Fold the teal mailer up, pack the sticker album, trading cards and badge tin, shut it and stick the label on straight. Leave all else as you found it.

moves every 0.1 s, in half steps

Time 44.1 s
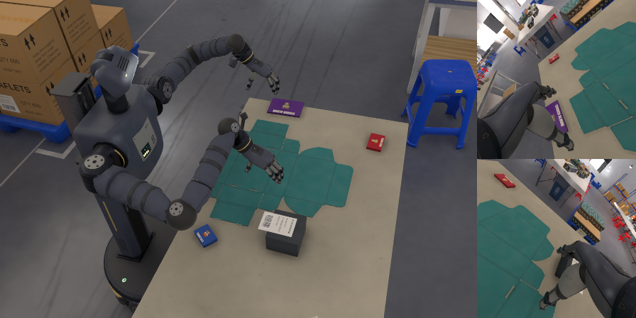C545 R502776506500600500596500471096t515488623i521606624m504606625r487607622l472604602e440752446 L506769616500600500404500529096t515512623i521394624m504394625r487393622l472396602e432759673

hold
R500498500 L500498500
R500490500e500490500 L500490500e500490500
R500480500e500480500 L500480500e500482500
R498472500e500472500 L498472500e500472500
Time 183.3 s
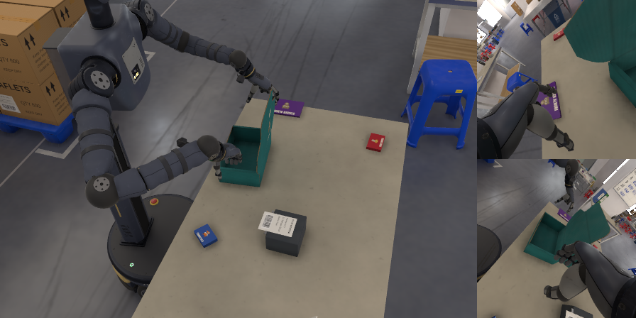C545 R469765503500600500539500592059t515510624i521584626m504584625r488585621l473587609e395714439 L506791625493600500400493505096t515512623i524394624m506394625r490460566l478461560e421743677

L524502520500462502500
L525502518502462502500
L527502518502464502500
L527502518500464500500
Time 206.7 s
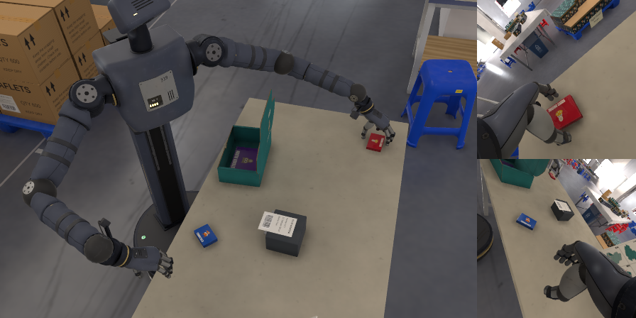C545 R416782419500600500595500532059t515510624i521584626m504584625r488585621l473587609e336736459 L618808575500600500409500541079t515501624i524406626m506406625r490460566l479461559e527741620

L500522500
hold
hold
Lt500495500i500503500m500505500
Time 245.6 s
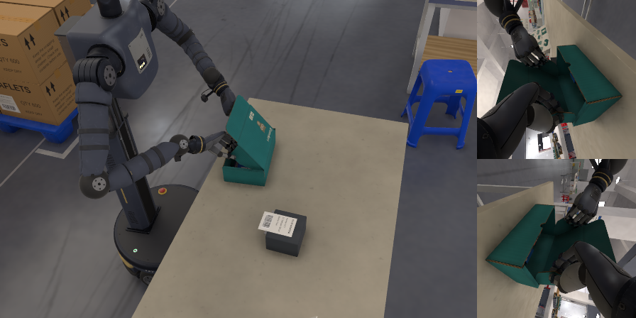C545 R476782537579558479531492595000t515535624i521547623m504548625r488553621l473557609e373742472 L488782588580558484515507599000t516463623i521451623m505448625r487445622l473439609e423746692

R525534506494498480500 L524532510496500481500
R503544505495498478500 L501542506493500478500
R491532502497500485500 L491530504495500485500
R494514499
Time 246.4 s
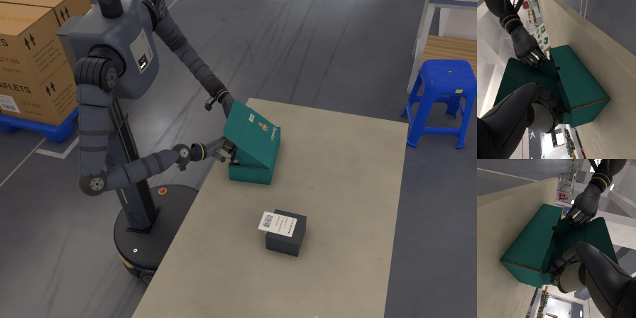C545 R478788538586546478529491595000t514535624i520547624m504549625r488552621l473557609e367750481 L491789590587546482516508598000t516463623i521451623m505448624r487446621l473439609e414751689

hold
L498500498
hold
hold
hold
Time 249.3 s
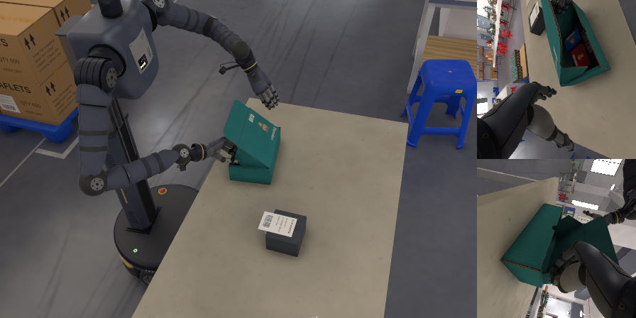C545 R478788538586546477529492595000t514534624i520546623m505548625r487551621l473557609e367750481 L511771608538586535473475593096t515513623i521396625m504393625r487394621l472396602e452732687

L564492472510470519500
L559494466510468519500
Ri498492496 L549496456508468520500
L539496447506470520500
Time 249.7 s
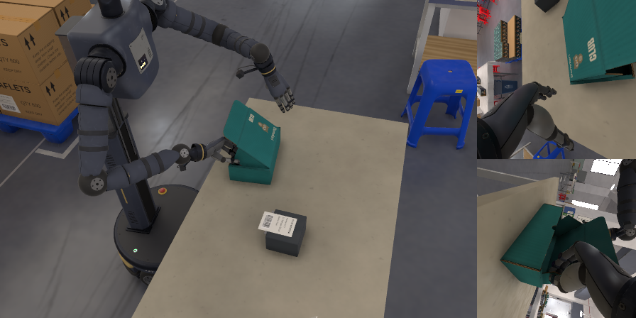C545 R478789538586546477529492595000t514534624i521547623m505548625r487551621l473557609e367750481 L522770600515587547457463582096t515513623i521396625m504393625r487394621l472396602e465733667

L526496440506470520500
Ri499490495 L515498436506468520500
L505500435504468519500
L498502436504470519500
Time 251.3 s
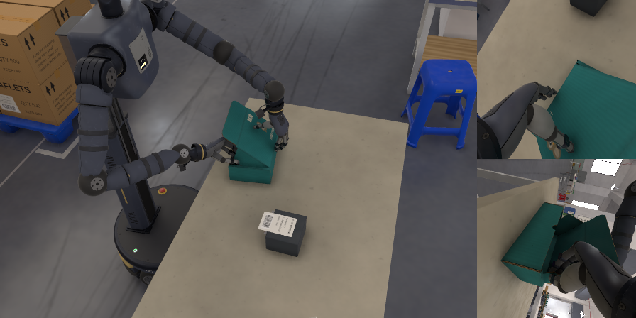C545 R478789538586546478529492595000t515534624i521546623m504549625r487551621l473557609e367750481 L508786560452583529432444547096t515515622i521396625m504393625r487394621l472396602e471729625

Lt501497501
hold
Lt502494502
hold
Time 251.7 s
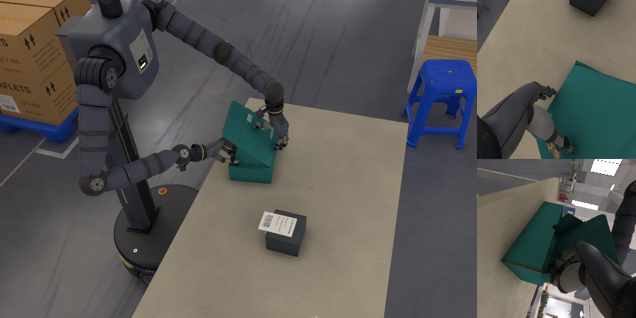C545 R478789538586546478529492595000t515534624i521546623m504549625r487551621l473557609e367750481 L507786560452583529432444547096t514516622i521396625m504393625r487394621l472396602e471729625

Lt502493502
Lt502492503
Lt502492503
Lt503491503
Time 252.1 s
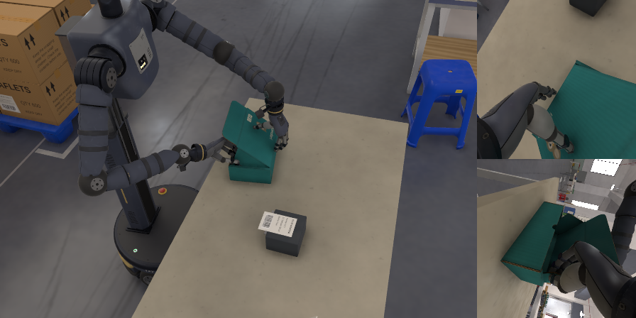C545 R478789538586546478529492595000t515534624i521546623m504549625r487551621l473557609e367750481 L507786560452582530432443547096t514515622i521396625m504393625r487394621l472396602e471729625

Lt503491503
R500498500500498500500t502512496i499495497m500496498 Lt503491503
R501498496496494501500t500503499i500499499m500499499r500499500 Lt503491503
R502498492493492503500t500499500i500501500m500501500r500501500l500501500 Lt503490503
R502498492493490503500t500498500i500502500m500503500r500503500l500503500
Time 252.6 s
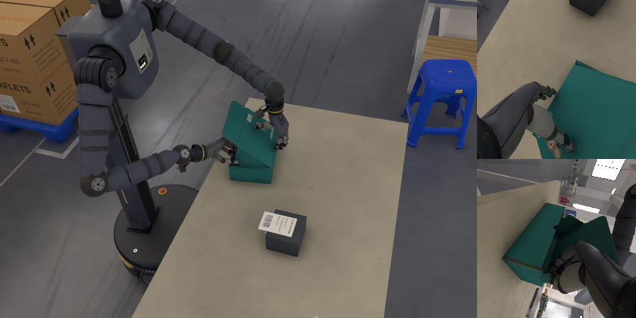C545 R478789537586546479526495596001t515533624i522547623m504549625r487551621l473557609e369748478 L507786560452582530432443547096t515514622i521396625m504393625r487394621l472396602e471729625

R502498492493488503500t500497500i500503500m500504500r500505500l500504500 Lt503490503
R500500492493490503500t500495500i501507500m500507500r500508500l500506500
R494496492495492503500t500492500i501515501m500512500r500509500l500508500
R469484499498494502500t500495500i501519501m500513500r500510501l500508500
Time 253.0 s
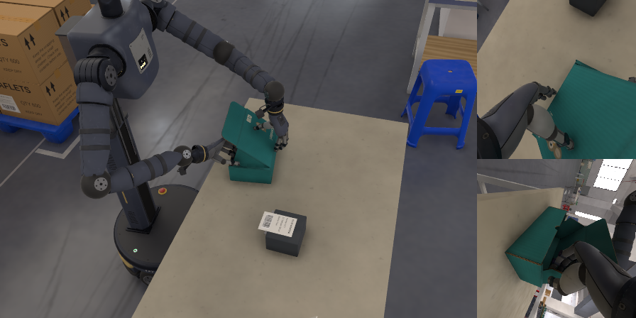C545 R478788536587547484519500598013t515528624i522555623m504557625r487559621l473564609e373742472 L507786560452582529432443547096t516511624i521396625m504393625r487394621l472396602e471729625

R447474500499498504500t500499500i499513502m500510500r500508501
R438476486502500511500i498504501
R446480467504500517500l499501500 L499506504500498500500t502495501
R464486451504500526500 L501520506503492503500
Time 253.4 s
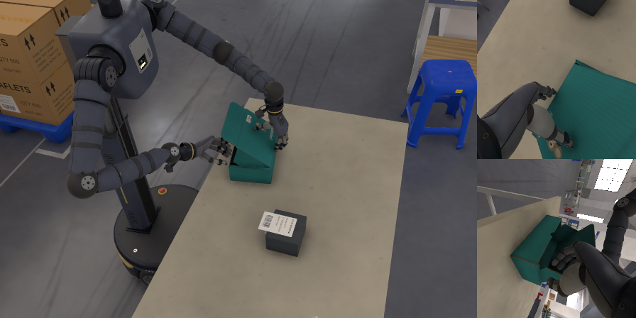C545 R466783533583553485518500598025t515527624i521567625m504567625r487567622l473569609e367733465 L507786560452582529432443547096t516509624i521395625m504393625r487394621l472396602e471729625

R480490442505500532500t500494500i500505500m500506500r500506500l500506500 L500530510502488502500t501497501
R491494440506500536500t500486500i500514500m500514500r500515500l500514500 L496526509496492491500
R493494449506502534500t500478500i500522500m500520500r500522500l500518500 L491518510490498481500t500495501
R490494473511514525500t500474500i500525500m500525500r501520501l500521497 L489516512485500474500
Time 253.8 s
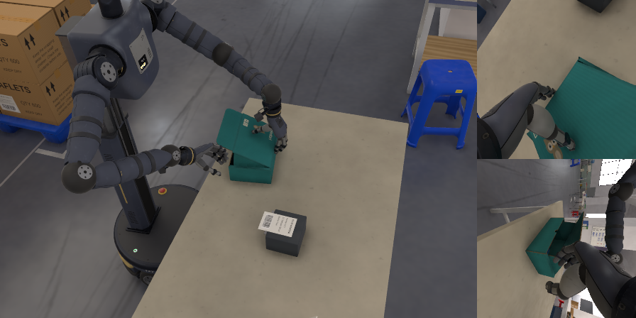C545 R462782521568572488518500598050t515515624i521580625m504580625r487580622l472582609e375712453 L506791561454586524427448544096t518512623i521395624m504393625r487394621l472396602e469733630

R486496497513528515500t500477500i500523500m500525500r500526500l500520494 L489516512484500472500t498494501i500498499
R486498507514534511500t500482499i500515500m500519500 L488516509484500472500
R488498508514534511500t500490498i500507499l500508496 L490516508485500474500t496495500
R490498508514532511500i500504499r500504499l499504498e476534517 L494512507491500484500
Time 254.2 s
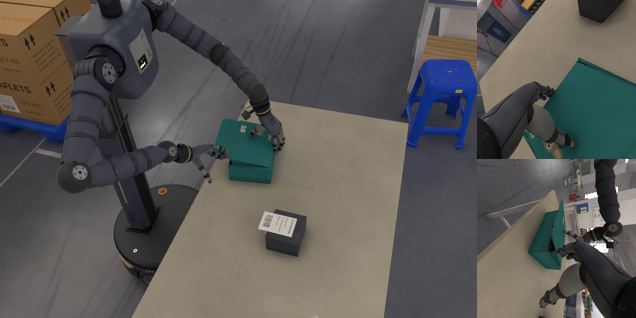C545 R459782520556581482540493591096t515489623i521602625m504605626r487606622l472602604e370716455 L505794562472595513418469548096t518511623i521394624m504393625r487394621l472396602e464740641

R490498508514532511500 Lt495496500
R488498508514534511500
R488498508512534511500
R488498508512532511500 Lt496497501i501500500
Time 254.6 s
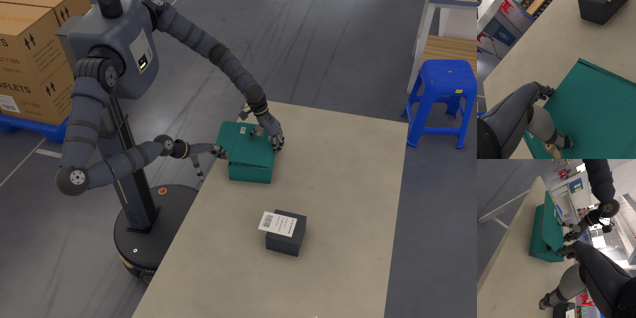C545 R456782522544587478562489578096t515488623i521604625m504606626r487607622l472604602e366723459 L504794562474596512417472549096t516510623i521394624m504393625r487394621l472396602e463741643

R488498508514532511500
R488498508514534511500
R488498508512534511500
R488498506512532511500 Lt497498500
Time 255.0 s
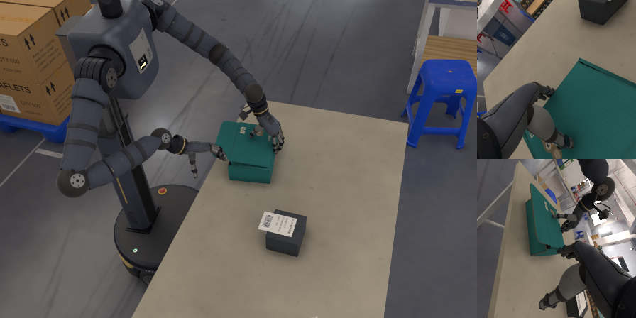C545 R453782523530593478580488558096t515488623i521605625m504606626r487607622l472604602e363729463 L504794562474596512417472548096t515509623i521394624m504393625r487394621l472396602e463741643

R488498506514532511500
R488500506514532511500 Lt497498500
R488500506514532511500
R488500506512532511500 Li500501500
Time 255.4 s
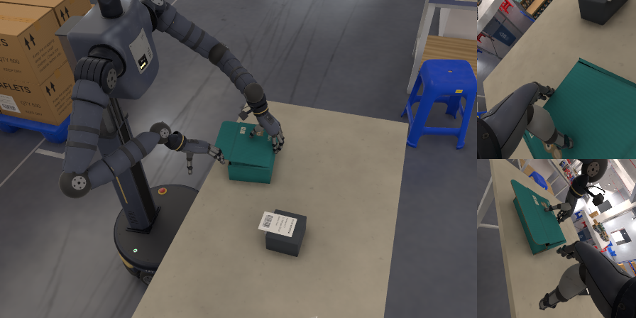C545 R449782524517597482593490536096t515488623i521605625m504606626r487607622l472604602e361735468 L504794562474596512417472548096t515509623i521394624m504393625r487394621l472396602e463741643

R488498506511532513500
R488498506513534513500e501528523
R488498506514534511500
R488500506512532511500 Lt499498500i500498499
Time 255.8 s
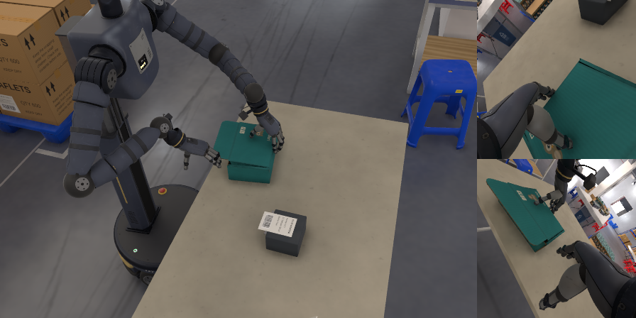C545 R446781526505599489599496511096t515488623i521605625m504606626r487607622l472604602e361742473 L505794562474596512417472549096t514510623i521396625m504393625r487394621l472396602e463741643

R487500505514532511500
R487500505514532511500
R490500510512530511500 Lt500498500
R497500540508522508500 Li501497498
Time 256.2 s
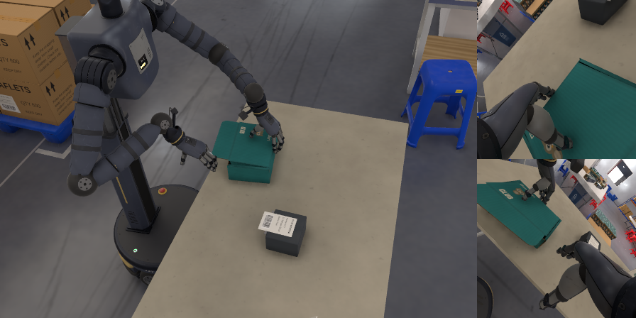C545 R443782528495600499599505487096t515488623i521605625m504606626r487607622l472604602e360747480 L504794563475596512417472549096t514509623i521396625m504393625r487394621l472396602e463741643

R503502575
R508504598500502502500
R510504607e549556591 Lt501499501i501497498
R512504607500500500500e549546591
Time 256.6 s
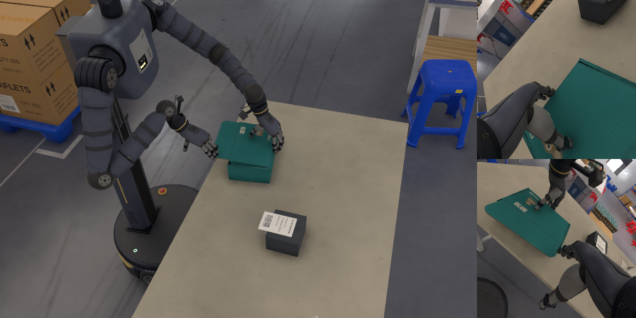C545 R445782547493600501598507482096t515488623i521605625m504606626r487607622l472604602e369760498 L504794563475596512417472549096t515510622i521395624m504393625r487394621l472396602e463741643

R511504603e543536590 Li500496498
R513506597e538526585
R513508587e541516565 Li500495497
R509506551e530506531 Lt501498500
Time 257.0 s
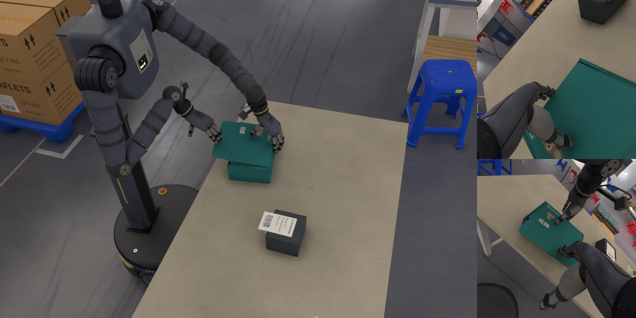C545 R447784568493600501598507482096t515488623i521605625m504606626r487607622l472604602e378766515 L504794563474596512417472549096t515509623i521394624m504393625r487394621l472396602e463741643

R502502517e511500507
L502502500500500498500i500495497
L500502500t500498501
Li500497498
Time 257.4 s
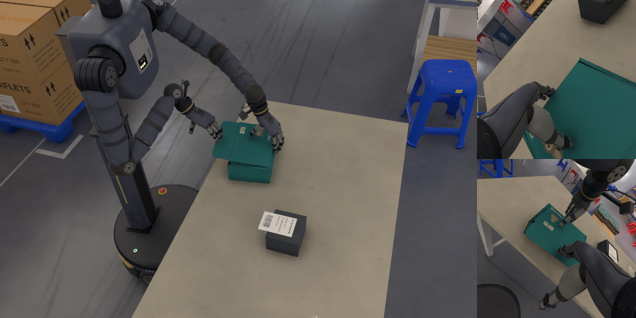C545 R448784570493600501598507482096t515488623i521605625m504606626r487607622l472604602e379766516 L504794563475596512417472549096t515509623i521393624m504393625r487394621l472396602e463741643

Li500501500
hold
Lt501499500
hold
hold
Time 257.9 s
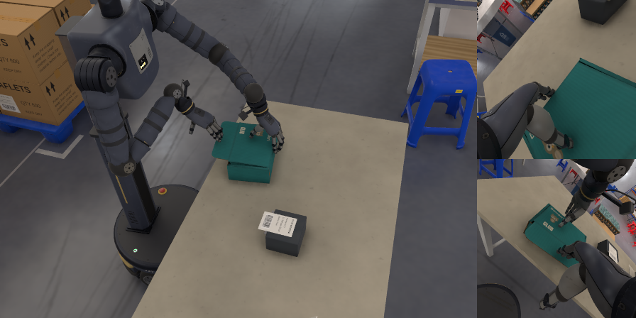C545 R448784570493600501598507482096t515488623i521605625m504606626r487607622l472604602e379766516 L504794563475596512417472549096t515510623i521396625m504393625r487394621l472396602e463741643

R500500500
Li500497499
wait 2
Li500499500
Li500501500
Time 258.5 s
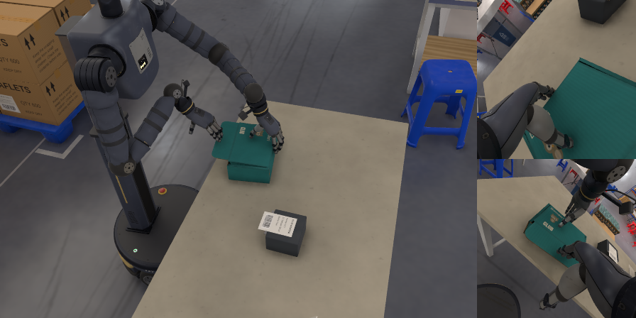C545 R448784570493600501598507482096t515488623i521605625m504606626r487607622l472604602e379766516 L504794563475596512417472549096t516509623i521393624m504393625r487394621l472396602e463741643

hold
hold
hold
hold
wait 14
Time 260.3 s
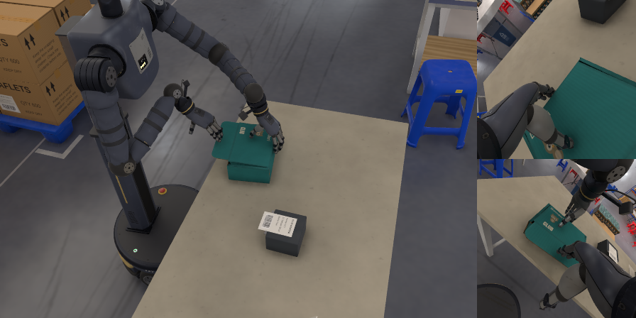C545 R448784570493600501598507482096t515488623i521605625m504606626r487607622l472604602e379766516 L505794563475596512417472549096t516510623i521394624m504393625r487394621l472396602e463741643

R498522508500502500500 Lt499498500
R495544513500504500500
R496554509502504502500 L499500504498502500500t499498501
R499556504501502504500 L497500505498504500500t500502501
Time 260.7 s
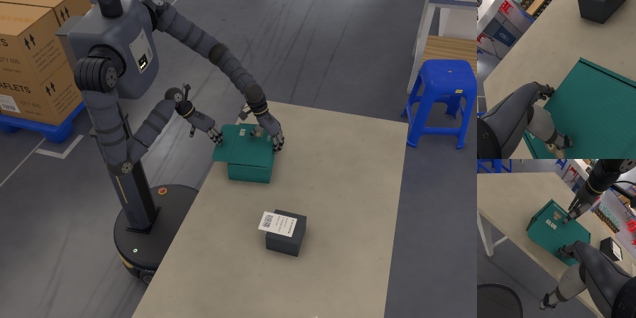C545 R447791571493600502598507480096t515488623i521605625m503607625r487607622l472604602e376766517 L504795563475596512417472549096t515508623i521394624m504393625r487394621l472396602e463741643

R500558500501500506500m501500500 L497500505t500503500
R498560500 L498502502500502498500t500503499
R500560498498500491500e484498482 Lt500501499
R505556497495500476500m501502500 L502502500500500500500
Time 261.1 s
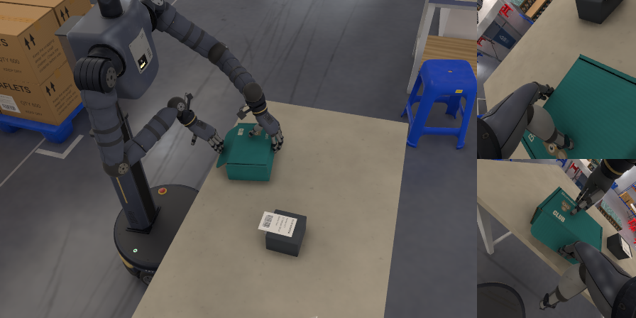C545 R447803572494600501598506480096t515488623i521604625m504605625r487607622l472604602e374766515 L504795564476596512418473551096t515511623i521394624m504393625r487394621l472396602e463742644

R507536497496500474500 L504496499504500509500t500501500
R509510496497500479500 L507492497511500517500
R515478495499500494500m500504499 L508488494513500524500
R517456496503500507500m500505499 L508488492515502526500i501504502
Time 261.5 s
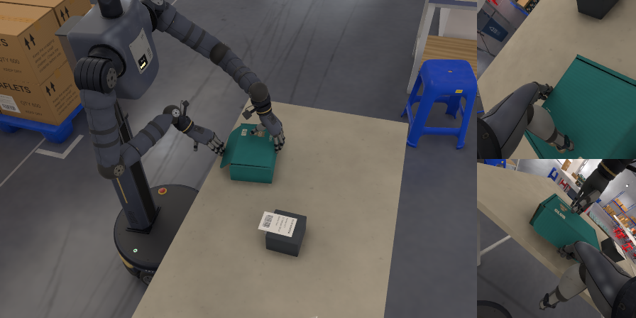C545 R449806571508600498598492480096t515488623i521604625m505603626r487605622l472604602e371765513 L505793564466592518421462548096t515513623i520389622m504393625r487394621l472396602e466739639

R521442497504500511500m500506499 L508488492517502526500i501507503
R524440495501500513500m499507499r500503499 L506488493517502526500i502509503
R530442495503500515500i500504498m499508499r500504499e550502516 L501482494512502519500i502511504m500503501
R534446494503500515500i500505498e558502515 L499478496506502512500i502511504
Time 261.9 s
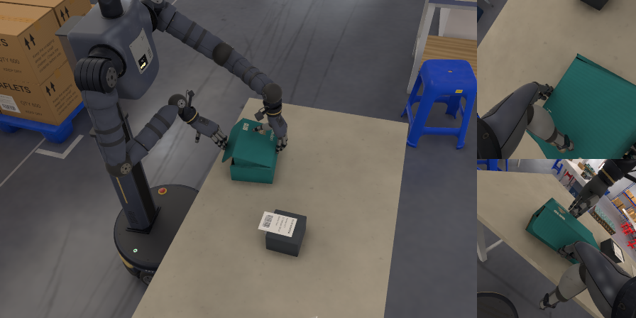C545 R452796571499600500598501480096t515488623i521603625m504603626r487605622l472604602e378766516 L507790563452583527429445544096t515512623i520389622m504392625r487394621l472396602e469732627

R545462490503498513500m499509498r500504499 L496482499501502504500i502512504m500503500
R551482491502498509500i500503499 L494488501498500500500m500501500
R541496493499500496500m500509498r500501499 L496500501i501512504
R524506495496500481500r500499500 L496510501m500499500
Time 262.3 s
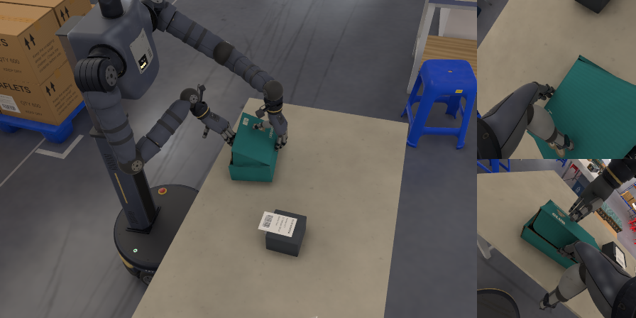C545 R461790569492600502598508480096t515488623i521605624m503606626r487609621l472604602e386766518 L507787562450582527430444543096t515512623i521391623m504394625r487394621l472396602e470731627

R506514493495500470500i500501500 L494516501500502500500i501513504
R493516496494500466500r500499501 L494518501498502498500i501514504
R484516500492500465500m500506498 L491516504494500490500
R481512504493500468500m500505498 L490512508489500483500i500511502e492520545
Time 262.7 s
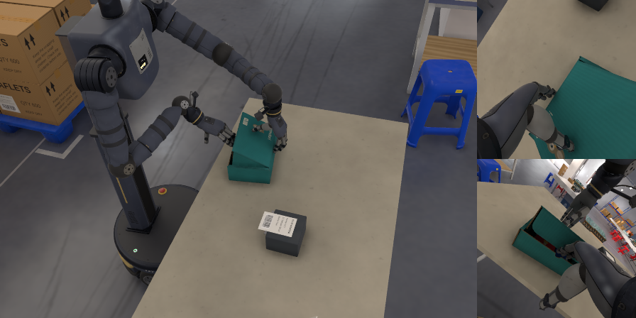C545 R461794568515599497597484480096t515488623i521606624m504608626r487608622l472604602e378766514 L506790562453584526428446545096t515514622i522399626m504394625r487394621l472396602e469733629

R474500506495500476500 L488514509485500476500
R470488507499500485500m500504498 L486518509482500471500t499496501
R483482504501498496500m500503499 L486518509482500471500i500507502
R500482500501498504500m500497501 L488514508485500476500t498494502i499507502
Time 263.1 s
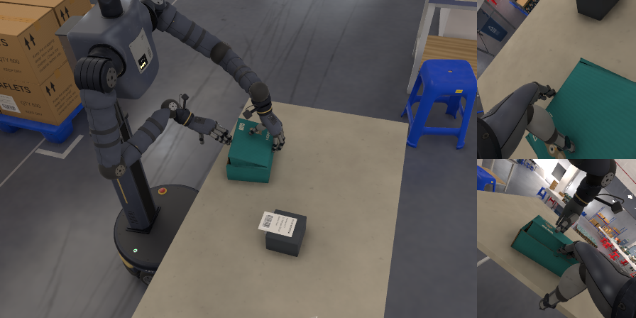C545 R456792569527596495594473481096t515488623i521606624m504612624r487607622l472604602e371765512 L505793563470594515420467549096t516515622i521403626m504394625r487394621l472396602e465739641

R528482494500500508500m500495501 L493512505491500486500t498494502i499506502
R545486492502502511500m500495501e547504509 Li500504500
R541502491 L497510503499502496500t498494502i500502500
R528522494499500504500m500508500 L497510503497502495500t499494501i500501500
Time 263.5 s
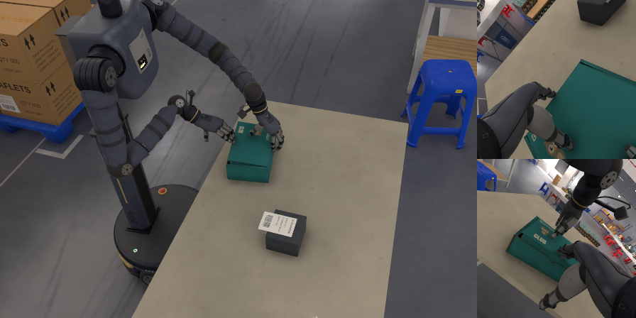C545 R463790568521598496596478480096t515488623i521606624m504603625r487607622l472604602e378766513 L504794563477597511418475551096t515513623i521405627m504394625r487394621l472396602e463741645

R513532497 L495510503497500493500i500497499
R502530500 L493510505495500493500i501494498
R498522500 Lt500498500i501492497
Lt500503500i501491497
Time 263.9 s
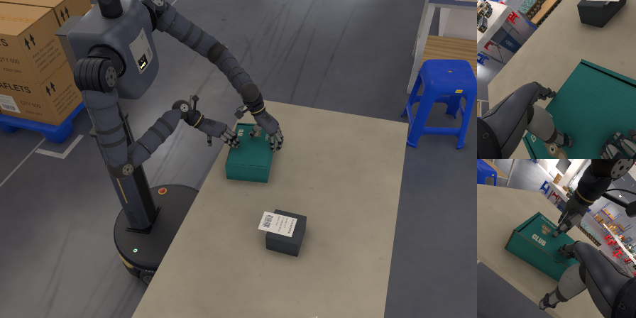C545 R464796568521598495596479481096t515488623i521606624m504608625r487607622l472604602e378766513 L504795564481598508417480551094t514507624i521403627m504394625r487394621l472396602e462742647

Rm500499500 Lt501504500i501491497
Rm500498500 Lt501504500i501491497
R500502500 Li501491497
Li500495498
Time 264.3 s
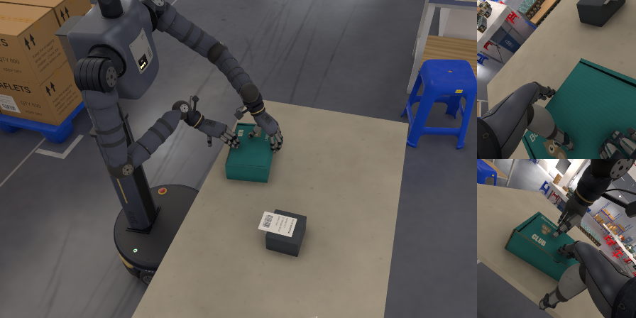C545 R464796568521598495596479481096t515488623i521606624m504607625r487607622l472604602e378766513 L504796564481598508417480551096t515512623i521396625m504394625r487394621l472396602e461743647

Rm500498501 L502500500i500498499
R500502500502500500500
Rm500497501 L502500500
hold
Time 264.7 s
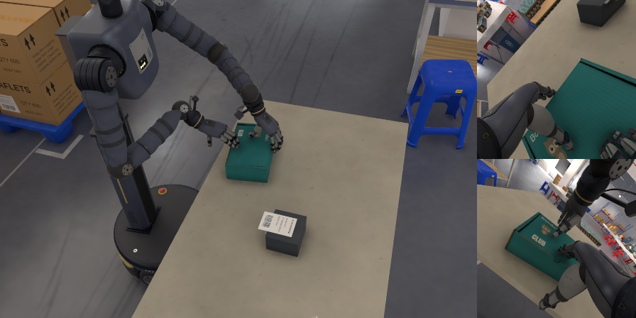C545 R464796568521598496596478481096t515488623i521606624m504607625r487607622l472604602e378766513 L504796564481598508417480552096t516512623i521398625m504394625r487394621l472396602e462743647

hold
Li500496499
hold
hold
Rm500497501
hold
hold
Rm501496501
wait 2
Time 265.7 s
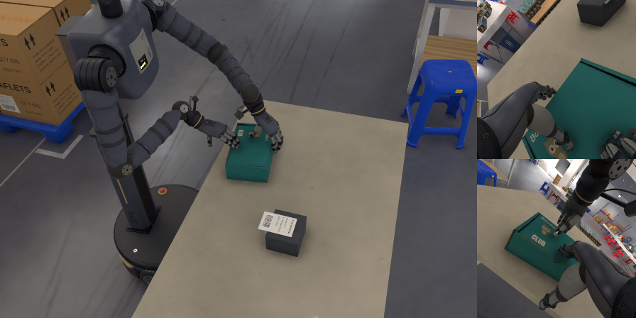C545 R464796568521598496596478480096t515488623i521606624m504607625r487607622l472604602e378766513 L504796564481598508417480552096t516512623i521394624m504394625r487394621l472396602e462743648

hold
hold
hold
hold
hold
hold
Rm500496500
hold
hold
Rm500496501
hold
hold
hold
hold
hold
hold
hold
Rm500495501
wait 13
Rm500495502
hold
hold
hold
hold
hold
Rm501496500
hold
hold
hold
hold
hold
hold
hold
Rm500496500
hold
hold
Rm500496501
hold
hold
hold
hold
hold
hold
hold
hold
hold
Rm500496502
hold
hold
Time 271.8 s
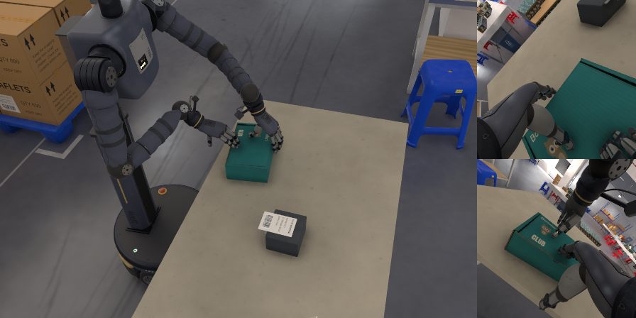C545 R464796568522598496596478481096t515488623i521606624m504606626r487607622l472604602e378766513 L504796564481598508417480552096t516512623i521394624m504394625r487394621l472396602e462743647

hold
hold
Rm500497500
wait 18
Rm500497500
hold
hold
hold
hold
Rm500497501
hold
hold
hold
hold
hold
hold
hold
hold
Rm500497501
hold
hold
hold
hold
hold
hold
hold
hold
hold
Rm501496501
hold
hold
hold
hold
Rm500497501
hold
hold
hold
hold
hold
hold
hold
hold
hold
hold
hold
hold
hold
hold
Rm500497500
hold
hold
hold
hold
hold
hold
hold
Rm500497501
hold
hold
hold
hold
hold
hold
hold
hold
hold
hold
Rm500496501
hold
hold
hold
hold
hold
hold
hold
hold
hold
Rm500497501
hold
hold
hold
hold
hold
hold
hold
hold
hold
hold
hold
hold
hold
hold
hold
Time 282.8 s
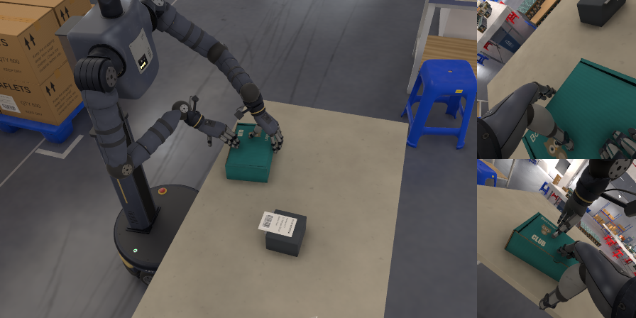C545 R464796568522598496596478481096t515488623i521606624m504606625r487607622l472604602e378766513 L504796564481598508417480552096t516512623i521394624m504394625r487394621l472396602e462743647

R496480501 L504478499
R491460502 L508456500
R491448502m500501499 L509446498
R491450502m500502499 L506452499
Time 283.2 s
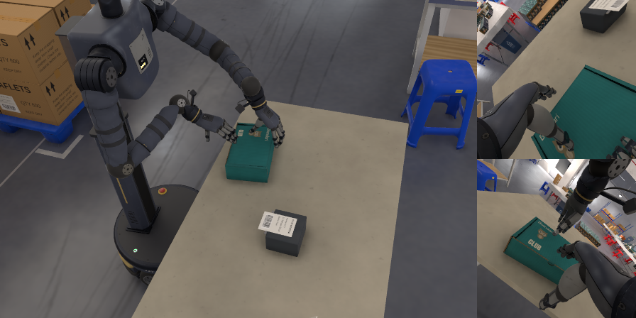C545 R463788568521598496596479481096t515488623i521606624m504604626r487607622l472604602e378766514 L505787564481598508417480551096t515512623i521394624m504394625r487394621l472396602e464740648

R496468501e510500500 L504470499
Rm500502500 L502490500
R500500500m500501500
hold
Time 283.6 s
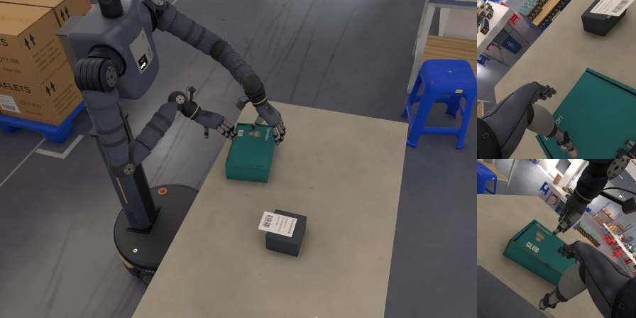C545 R462785568521598496596479481096t515488623i521606624m504606625r487607622l472604602e379766514 L506784564481598508417480551096t516512623i521394624m504394625r487394621l472396602e465739647

hold
hold
hold
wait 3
Ri501500500r500494501l500499500
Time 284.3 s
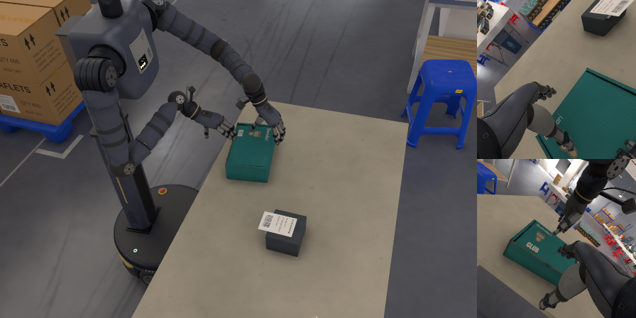C545 R462785568521598496596479481096t515488623i521606624m504606625r487607622l472604602e379766514 L506784564481598508417480552096t516512623i521394624m504394625r487394621l472396602e465739647

Ri502500500m501500500r500469498l502482506
Rm502500500r502439475l505451500
Ri502500500m502500500r503442449l507438475
Rr505466451l506455453
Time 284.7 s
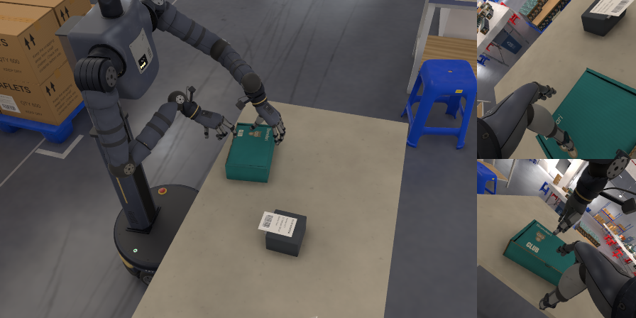C545 R462785568521598496596479480096t515488623i523606624m506606625r490542586l477545593e379766514 L506784564481598508417480552096t516512623i521394624m504394625r487394621l472396602e465739647

Rr503493470l505483461
Rr500499492l500500480
Rr500501495l500501494
Rl500500496
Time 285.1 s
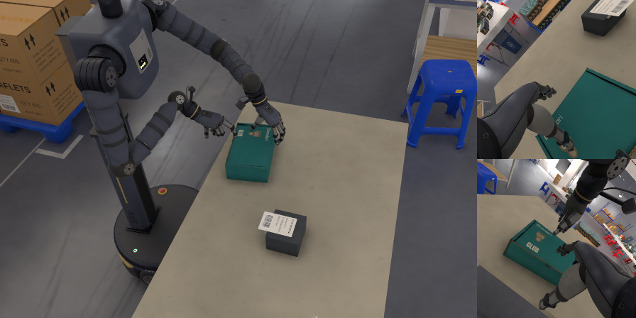C545 R462785568521598496596479481096t515488623i524606624m506606625r491540569l478539562e379766514 L506784564481598508417480552096t515512623i521394624m504394625r487394621l472396602e465739647

hold
R500500498t500506501i500495501m500498500 Lt499494502i500505501m500502500r500504500l500502501
R508500467495502495500t500516501i500485501m500489500 L501496513498512498500t499486502i500514501m500511500r500512500l501508504
R519502428490506490500t500517501i500485501m500488500 L504494528495526493500t500486501i500515501m500512500r500513500e504488546
